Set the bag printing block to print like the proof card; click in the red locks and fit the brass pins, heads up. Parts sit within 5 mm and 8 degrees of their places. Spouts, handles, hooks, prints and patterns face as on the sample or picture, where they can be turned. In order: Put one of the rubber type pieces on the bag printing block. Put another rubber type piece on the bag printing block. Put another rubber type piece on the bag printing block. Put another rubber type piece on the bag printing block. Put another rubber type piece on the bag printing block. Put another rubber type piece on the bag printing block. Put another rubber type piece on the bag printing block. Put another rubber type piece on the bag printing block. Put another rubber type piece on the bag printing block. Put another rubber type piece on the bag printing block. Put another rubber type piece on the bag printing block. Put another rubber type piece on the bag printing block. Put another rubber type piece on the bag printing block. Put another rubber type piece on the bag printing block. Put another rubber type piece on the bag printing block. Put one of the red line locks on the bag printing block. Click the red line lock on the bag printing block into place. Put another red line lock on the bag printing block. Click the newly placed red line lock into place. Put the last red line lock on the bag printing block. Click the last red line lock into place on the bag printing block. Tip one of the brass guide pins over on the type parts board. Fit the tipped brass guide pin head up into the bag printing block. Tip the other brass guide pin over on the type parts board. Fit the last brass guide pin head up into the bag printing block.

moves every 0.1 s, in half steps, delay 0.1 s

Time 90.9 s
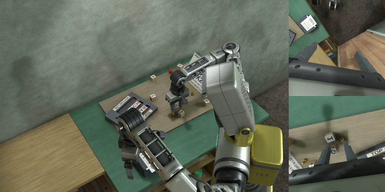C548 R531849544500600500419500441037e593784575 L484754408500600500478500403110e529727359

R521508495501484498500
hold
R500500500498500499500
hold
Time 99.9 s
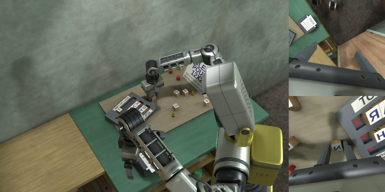C548 R499856572500600500411500454037e569783573 L484754408500600500478500403110e529727359

hold
hold
hold
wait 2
R500488500
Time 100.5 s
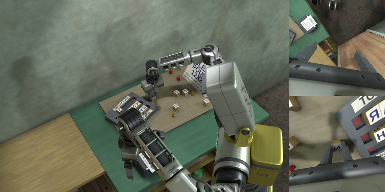C548 R499856572500600500411500454025e569783573 L484754408500600500478500403110e529727359

R498472499500502500500
R491454496500512500500
R478446496500526500500
R449458493500542500500e455480484
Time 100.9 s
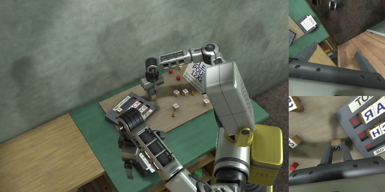C548 R498851572500600500410500457025e569782573 L484754408500600500478500403110e529727359

R420478490500558500500e419484470
R396494485500566500500e394494454
R384500478500566500500
R387502460500566500500
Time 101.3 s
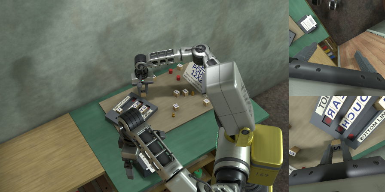C548 R483845570501600500400501494025e554779567 L484754408500600500478500403110e529727359

R399504441501568503500
R426510432501566503500
R455516435502562501500
R479518455502546501500
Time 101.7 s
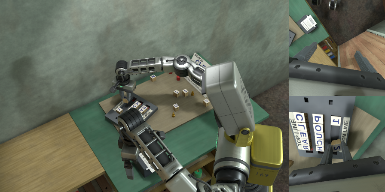C548 R461846557500600500412501547025e531782549 L484754408500600500478500403110e529727359

R494514478500530500500
R498508493499516502500
hold
R500500500500500500500
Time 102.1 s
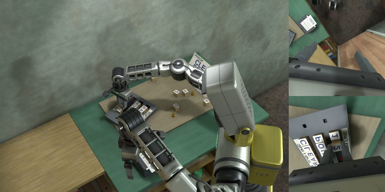C548 R459849552500600500423500564025e530783548 L484754408500600500478500403110e529727359

hold
hold
hold
R500502500
R499506497
